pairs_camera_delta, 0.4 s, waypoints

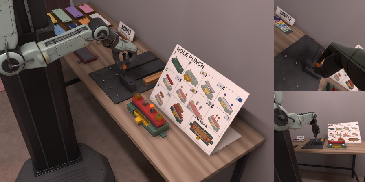R -56 -120 1376, 0 75 66, 83 -36 42, 5, tips 20 38 149, 21 72 150, 9 52 79, -13 50 70. Base. Camera 921, 0 -76 -65

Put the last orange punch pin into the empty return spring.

position x=+37 y=+39 z=-75 rotation rx=-0.1 ry=-0.1 rz=+0.1 grip=-5 thumb thumb_x=+2 thumb_y=+17 thumb_z=-5 index index_x=+3 index_y=-18 index_z=-6 middle middle_x=+0 middle_y=+0 middle_z=-3 ring ring_x=+0 ring_y=+1 ring_z=-2 | base forward=+0 left=+0 turn_left=+0.0
